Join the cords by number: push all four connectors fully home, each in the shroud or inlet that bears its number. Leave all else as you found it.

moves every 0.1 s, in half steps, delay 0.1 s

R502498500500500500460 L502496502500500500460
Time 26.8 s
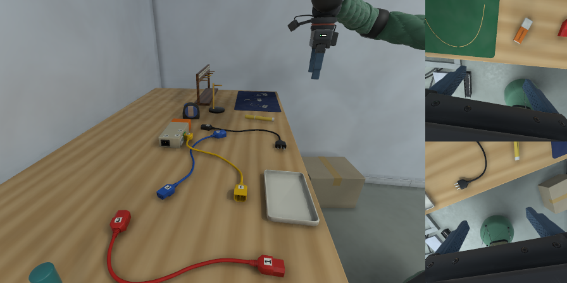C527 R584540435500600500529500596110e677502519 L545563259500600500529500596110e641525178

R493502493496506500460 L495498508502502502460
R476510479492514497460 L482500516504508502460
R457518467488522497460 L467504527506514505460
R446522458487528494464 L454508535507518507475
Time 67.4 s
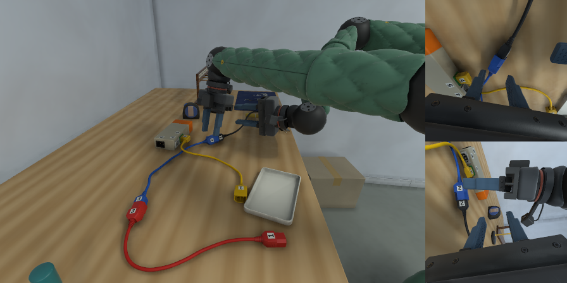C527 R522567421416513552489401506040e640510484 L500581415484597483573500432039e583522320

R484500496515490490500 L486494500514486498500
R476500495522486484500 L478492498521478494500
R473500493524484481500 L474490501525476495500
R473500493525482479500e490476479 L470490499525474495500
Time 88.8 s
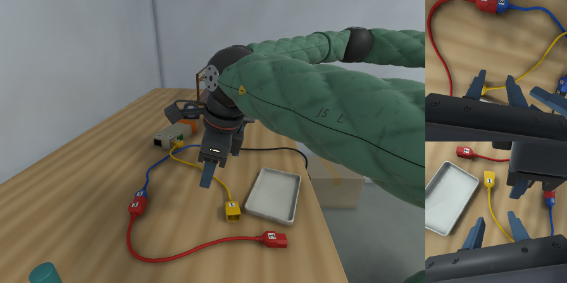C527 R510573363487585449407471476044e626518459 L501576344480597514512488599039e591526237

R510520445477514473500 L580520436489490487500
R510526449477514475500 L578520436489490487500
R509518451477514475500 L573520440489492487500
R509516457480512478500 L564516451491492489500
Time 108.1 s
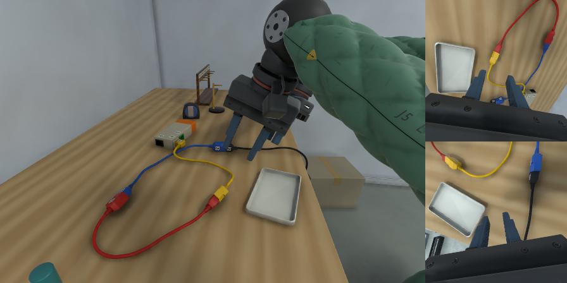C527 R544575388456587479472508596026e649525497 L515558344470594517412466534040e595556237

R551510534507534489500
R549510534507532491500
R549512534507534491500
R547512531505534489500e504496504
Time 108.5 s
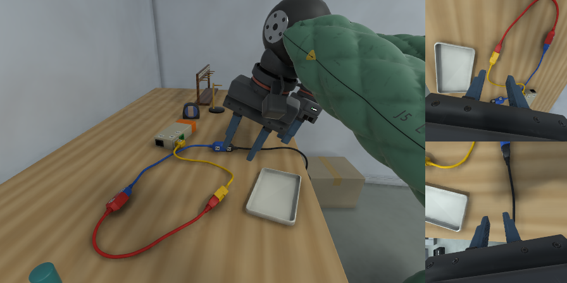C527 R555579396460591496500504600026e652522500 L515558344470594517412466534040e595556237

R543508527505528491500
R534504522505522492500
R521504512
R508500505500504498500
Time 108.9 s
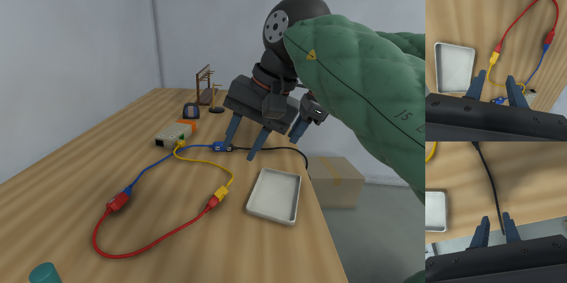C527 R563581401465594506519500598026e653521501 L515558344470594517412466534040e595555237

hold
hold
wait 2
R500496500
hold
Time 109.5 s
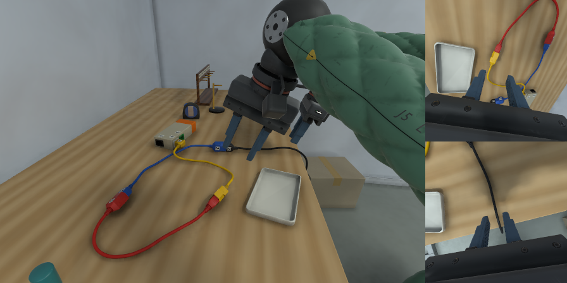C527 R563581401466594507521500598026e653521502 L515558344470594517412466534040e595555237

hold
hold
R502508500
R500518502
R498528504
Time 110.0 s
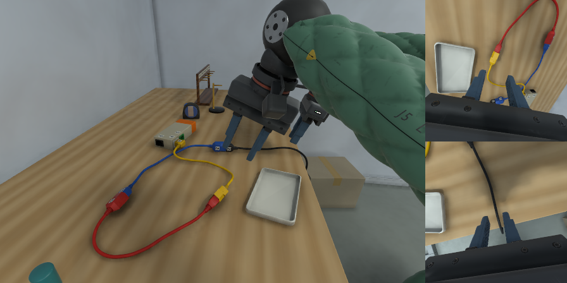C527 R563582401466594507521500598026e653521501 L515558344470594517412466534040e595555237

R498532504
R498532502
R498522502e491514491
R500510500
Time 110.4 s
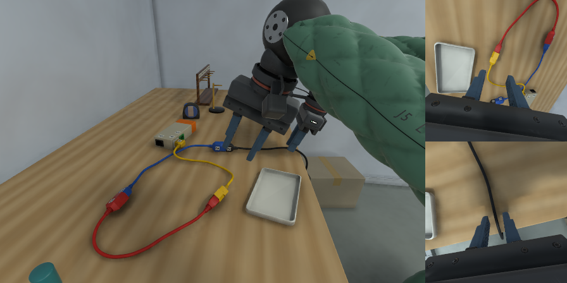C527 R562589402467594507521500598026e653526501 L515558344470594516412466534040e595555237

R502500500
hold
R502498502500500500474
hold
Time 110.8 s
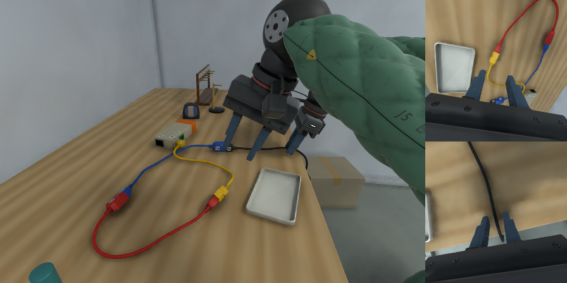C527 R562591402466594507521500598026e653526501 L515558344470594517412466534040e595556237

hold
hold
hold
hold
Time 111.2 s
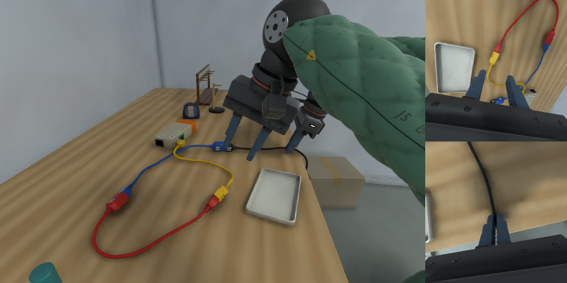C527 R561591402467594507521500598005e653526501 L515558344470594517412466534040e595556237

R504492500498500496500
R506486499497500488500
R508482499496500477500
R510476499493500469500
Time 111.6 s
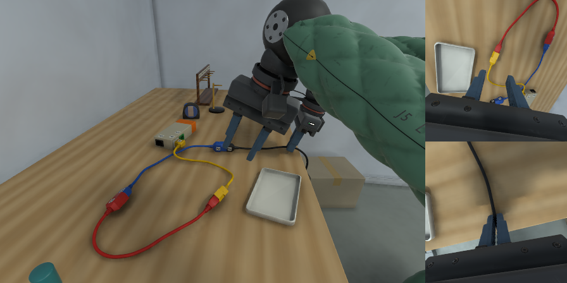C527 R562589402475597505521500598005e651525500 L515558344470594516412466534040e595556237

R510468499492500467500
R510458501494500465500
R508446501495500469500
R502434502495500475500e482478478
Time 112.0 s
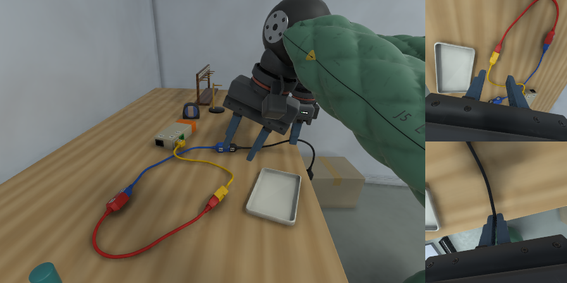C527 R564581401500600500521500598005e648522496 L515558344470594516412466534040e595556237

R499428508498498484500e482472478
R497424512499496488500e486472480
R493434511507490493500
R488454515514480498500
